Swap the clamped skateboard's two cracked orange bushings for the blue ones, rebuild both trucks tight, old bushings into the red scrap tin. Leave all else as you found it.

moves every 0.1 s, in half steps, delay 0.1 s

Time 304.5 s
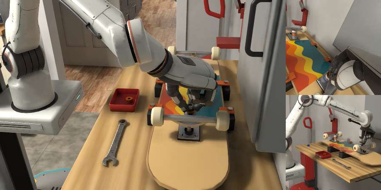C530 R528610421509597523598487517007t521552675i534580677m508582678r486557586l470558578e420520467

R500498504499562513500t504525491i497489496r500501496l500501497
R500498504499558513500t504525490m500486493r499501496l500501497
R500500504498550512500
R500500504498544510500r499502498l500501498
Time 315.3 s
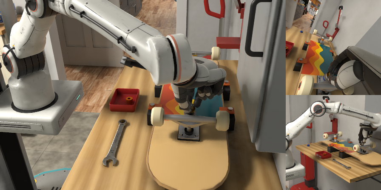C530 R528610421507596525560476576008t521552676i533581677m508583678r486557591l470555582e436537450

R498498505500574515500m500483492r500500496l501501496
R498498505500576515500i497487495r500500496
R498500505500578515500t505529488i498488495m499484492r499501496l500501497
R498500505500576515500t505528489i498490496r499501496l500501497
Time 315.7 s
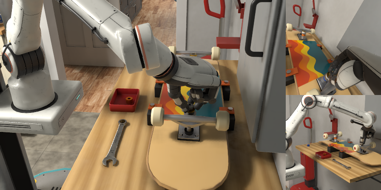C530 R528610421508597524590483541008t520552676i533580677m509583678r487557586l471556578e426526459

R498500505499570513500t505526490m499485492r499501496l500501497
R500500504499564513500i498491497m500485493r500501497l500501497
R500500504499558513500t505525491r500502498
R499502503498552512500t506525491r500502498l500501499
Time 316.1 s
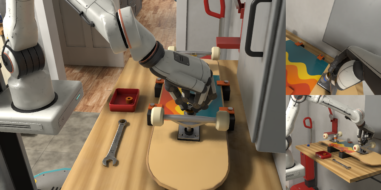C530 R528610421510597521598494483008t520552676i533579677m509583678r486558581l469558573e415517475

R499502503498546512500t506524492i498492497l500501499
R499502503500544511500t506523492r499502499
R499502503500542511500
R499502503500540511500t505522492i498492497m499485493
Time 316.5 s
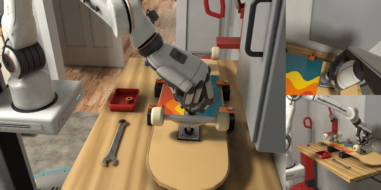C530 R528610422510598519587501451008t521552676i533580677m509584678r486560580l469559572e411515480

R499502503500540511500t504521492m499486493
R499502503500540511500
R499502503499544513500
R499502503499548513500
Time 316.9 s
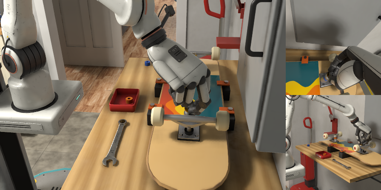C530 R528610422509598517568507427008t521553676i533580677m509584678r485561580l469559572e412515483

R499502503501548513500t505523492i498491496m499484492
R498502501501532508500
hold
Rt505524491i498490497m500484492
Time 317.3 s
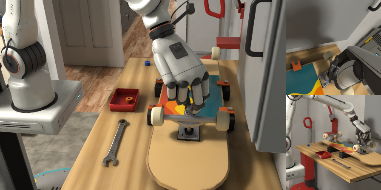C530 R528610422508599515545510412008t521553676i533580677m508583678r485561580l469559572e414515483

Rt505525490i498489496
Rt504520493i498491497m500486493
R500502500500496500500t501508498i499497499m499495498
R500500500500492500500t499500500i500501500m499500500
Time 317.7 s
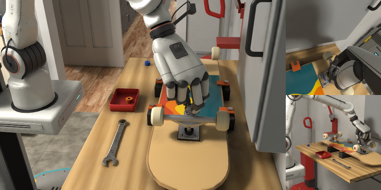C530 R528610422507599515545510411008t522552676i534580677m509583678r485561580l469559572e414515483

R497500499499488498500t500499500i500501500m499502500
R497500499499482498500t500498500i500502500m500503500
R497500499500474496500t500498500i500502500m500503500
R497500499500464491500m500503500
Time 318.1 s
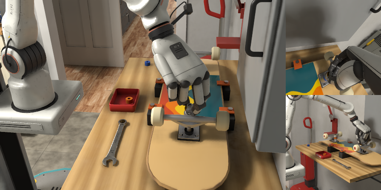C530 R528610422506599515553510416012t522550676i534582677m508585678r485561580l469559572e414515483

R496500500500458489500
R497500499498456490500
R497498499498458490500r501500500l499500500
R497498497500458489500t500499500r501500501l499500501
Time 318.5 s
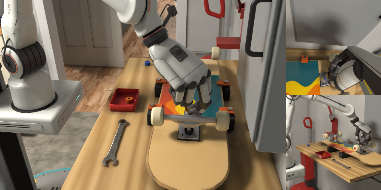C530 R528610422507598516575505435015t521549676i534584677m508587678r485561580l469559572e411515482

R497498499500458489500
R499498498500458489500
R499498498500454489500r499500500l501500500
R499498498501450487500
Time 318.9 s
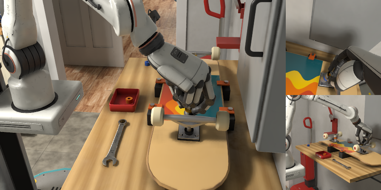C530 R528610421508598518594499465016t521548676i534584677m508587678r486561581l468559573e413516477

R500496500501448487500
R499496498500440485500
R499498498500434485500i500501500r500499502l501499502
R499500498500428485500t500499500i500502500m501500500r500500505l502496504
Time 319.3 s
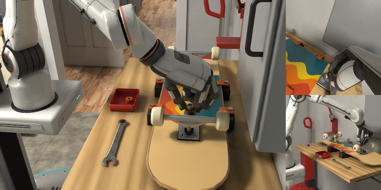C530 R528610421509598519600491501016t521548676i534584677m508587678r486561581l468559573e417519471

R500500500500422485500l502497504
R499500498499422483500t500499500r500499503l501498503
R499500498501420482500r500499502l500500502
R500498500500422485500r500498503l500500502
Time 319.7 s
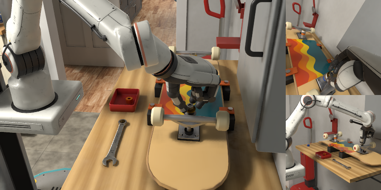C530 R528610421509597522583480553018t521547676i534586677m509587678r486560586l470556577e428528457

R500500500501426487500i500501500r500498504l500501504
R499498503501450493500r500498505
R499500503502478499500r500500503l501500502
Rr500500503l501500502
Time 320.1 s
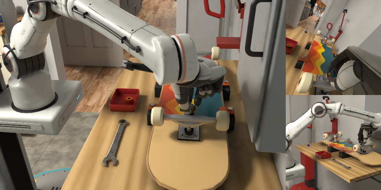C530 R528610421507597525543475586019t521547676i534586677m509587678r486557591l469557582e441544446

hold
Rm500499500l500499502
Rt500503500i500497500m500496500r500500501
R499498503500502500500m500496500
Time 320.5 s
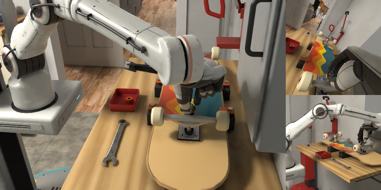C530 R528610421506597525543474587019t521547676i534587677m509587678r486557593l470556584e442544446

R499498503501506502500i500497500m500495500
R496498502501508502500t500498500i500497500m500496500
R496498502501514502500i500497500
R497498503500522504500t500501500i500501500m500499499
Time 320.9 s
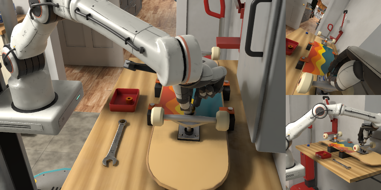C530 R528610421506596526546475585013t521548676i534583677m509582678r486557594l469555584e441543446

R496498502501542508500t501513497i499497499m500494497r500500498l501501498
R496500502501562513500t502525492i498491497m499489495r500500496l501501496
R495498504502574514500t504533487i497486494m499485492r500500496
R496498506500576515500t504530488m499484492r500500496l501501496
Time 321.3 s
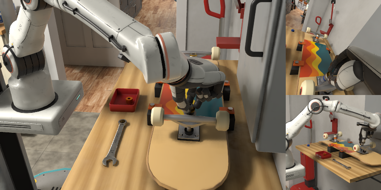C530 R528610421507597525576478562008t521551676i534581677m508581678r486557591l470556581e430530455

R496498506500578515500t505530488i497487495m499483492r500500496l501501497
R498498505500578515500r500500496l501501497
R498498505500574515500r500501496l500501497
R498498505499566513500
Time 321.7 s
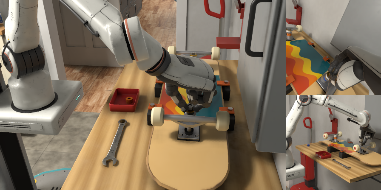C530 R528610421509597523598487517007t520552675i534581677m508581678r486557587l470557578e421522465

R498498505499562513500t505527489m500484492r500501496l500501497
R498498505498552512500t505526490i497488495m500485492r499501496l500501497
R500500504498546512500t505525491i497488496m500485493l500501497
R500500504500544511500r499502498
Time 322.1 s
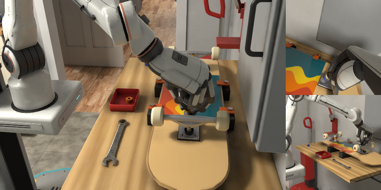C530 R528610421510598520596496472007t520552675i533581677m508581678r486558582l469559574e414516476

R500500504500544511500i498488496
R500500504500542511500t505524492m500486493r500502499
R500500504500540511500t505523492i498489496r500502499
R500500504500540511500t505522492i498490496
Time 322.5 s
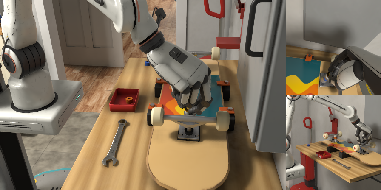C530 R528610421509598517580503440008t520552676i534581677m508581678r486560580l469559572e411515482

R500502504500544511500t505521492m500487493
R500502504501546513500t504520493
R500500504503546512500
R501500502501532508500t504521492m499486493
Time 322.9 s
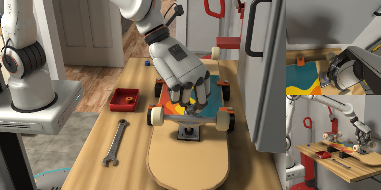C530 R528610422507598516555509417008t521552676i534581677m509582678r486561579l469559572e413515483

Rt505522492
hold
Rt505523492i497489496m500485493
hold
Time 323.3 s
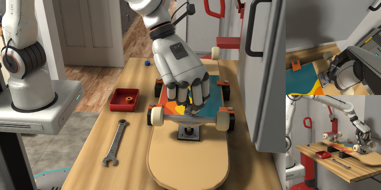C530 R528610422506599515547510412008t521552676i534581677m508581678r486561579l469559572e415515483

hold
hold
hold
R499500503500498500500t502516494i498492497m500490495
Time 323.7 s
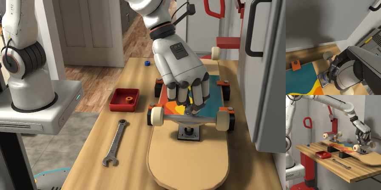C530 R528610422506599515547510412008t522552676i534581677m508581678r486561579l469559572e415515483

R499500503501492497500t501505499i499498500m500497499
R498498501500486496500t500499500i500501500m500501500
R498498501500482496500t500499500i500501500m500502500
R498500501499474494500t500498500i500501500m500502500
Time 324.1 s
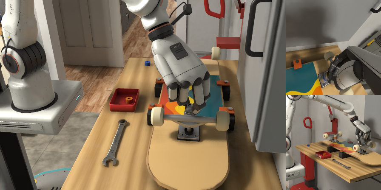C530 R528610422507599515553509416011t522550676i534583678m509582678r486561579l469559572e414515483

R498500501500464491500t500498500i500502500m500503500
R497498499500460491500t500497500
R497498499500458489500
R497498499500458489500t500499500m500502500r500499501l500499501
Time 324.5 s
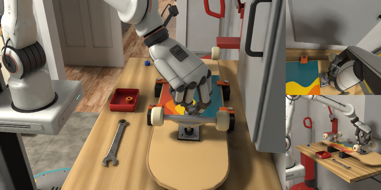C530 R528610422507598517577505436017t522547676i534585678m509585678r486561579l469559572e412515482

R497498499500460489500i500501500r500498506l500498505
R497498499500458489500r500498505
R497498499500458489500t500499500i500501500r500498509l501498508
R497498499500454489500t500499501
